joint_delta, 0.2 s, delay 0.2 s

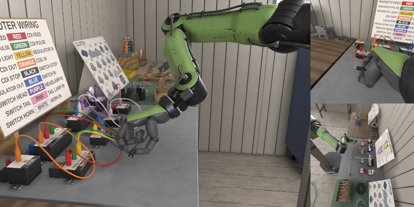R joints -40 90 140 -69 143, 412 -353 43, 47 18 -87, 58 -80 14, 1, tips 17 34 106, 19 57 108, 7 44 63, -10 42 57. Torso joints 619. Base. Camera 794 158 358, -64 -71 -28, -74 67 0

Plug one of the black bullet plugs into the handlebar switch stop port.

R506503503489500499t501504499i501495498m500500500 B500500500
